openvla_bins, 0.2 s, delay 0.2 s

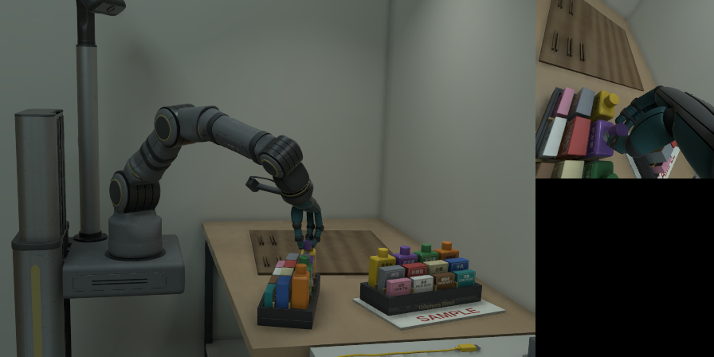R 78 131 1336, -2 99 16, 62 -12 78, 16, tips 13 25 104, 18 53 105, 4 54 106. Base. Camera 470, 2 -99 -16

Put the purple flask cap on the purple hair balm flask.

129 131 129 128 128 128 40 128 128 128 128 128 128 128 128 128 128 128 128
